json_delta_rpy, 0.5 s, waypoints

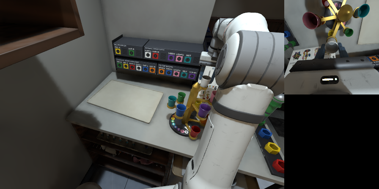R 516 -238 282, 0 0 -100, 48 88 0, 42. Base. Head -6 39. Camera 9 141 621, 77 -8 -63, -11 -99 0

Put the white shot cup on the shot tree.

{"arm": {"position": {"x": 0.2, "y": 0.0, "z": 2.6}, "grip": 0.52}, "base": {"forward": -0.1, "left": 0.0, "turn_left": 0.0}}
